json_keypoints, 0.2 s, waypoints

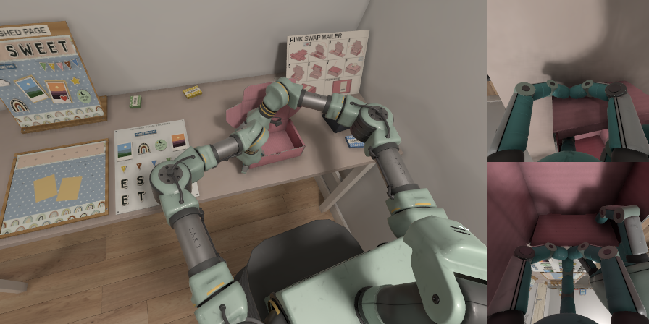R 611 -14 84, 3 47 -88, -84 49 23, 0, tips 0 -8 133, 6 3 134, -6 3 135. L 553 -10 15, 19 -6 -98, 87 47 14, 9, tips 0 11 130, 7 -1 129, -18 -8 131. Base. Camera 114 231 822, 47 -24 -85, -36 -93 7
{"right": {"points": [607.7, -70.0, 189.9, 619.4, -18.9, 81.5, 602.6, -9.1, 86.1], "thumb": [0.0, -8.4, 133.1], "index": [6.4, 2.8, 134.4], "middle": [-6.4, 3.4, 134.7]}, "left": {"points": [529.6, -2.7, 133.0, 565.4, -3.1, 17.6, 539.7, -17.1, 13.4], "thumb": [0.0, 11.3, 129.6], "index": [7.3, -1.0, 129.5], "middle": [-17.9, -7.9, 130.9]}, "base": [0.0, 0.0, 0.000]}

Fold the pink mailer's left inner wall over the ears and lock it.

{"right": {"points": [605.8, -69.1, 176.4, 617.2, -18.2, 67.9, 600.4, -8.4, 72.5], "thumb": [0.0, -5.4, 131.3], "index": [0.4, 0.4, 130.7], "middle": [-1.6, 1.1, 131.3]}, "left": {"points": [529.4, -2.3, 128.8, 561.1, -5.1, 12.6, 543.7, -14.6, 9.8], "thumb": [0.0, 9.3, 127.9], "index": [6.1, -1.2, 128.9], "middle": [-13.4, -5.7, 128.9]}, "base": [0.4, 0.2, 0.000]}
